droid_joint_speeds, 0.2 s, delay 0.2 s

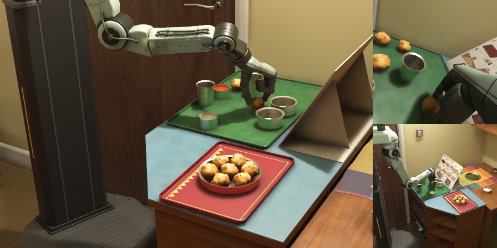R joints -38 14 82 24 -67 -41, 463 420 46, 0 0 -100, 24 97 0, 22, tips 19 27 149, 20 84 150, 8 52 83, -13 49 74. Torso joints 728. Camera 1797 -844 861, -72 53 -44, 60 80 -3

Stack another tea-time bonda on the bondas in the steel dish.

[0.00, 0.01, 0.23, -0.03, -0.22, 0.10, 0.94, 0.000, 0.000, 0.000, 0.000, 0.000, 0.000, 0.000, 0.000, 0.000, 0.000, 0.000, 0.000, 0.000]
